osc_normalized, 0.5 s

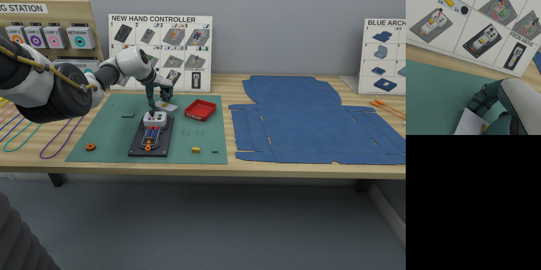R 574 -420 14, 0 0 -100, 77 -64 0, 45, tips 16 20 124, 23 82 125, 6 79 124, -10 41 62, -21 40 56. Base. Camera -224 -463 458, 79 -12 -60, -14 -99 1

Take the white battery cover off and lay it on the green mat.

[-0.018, 0.000, 0.307, 0.001, 0.001, 0.027, -0.05, -0.008, -0.099, 0.015, 0.003, 0.029, 0.001, 0.000, 0.039, 0.012, 0.001, 0.006, -0.011, -0.004, -0.001, -0.005, 0.000, 0.000, 0.000]
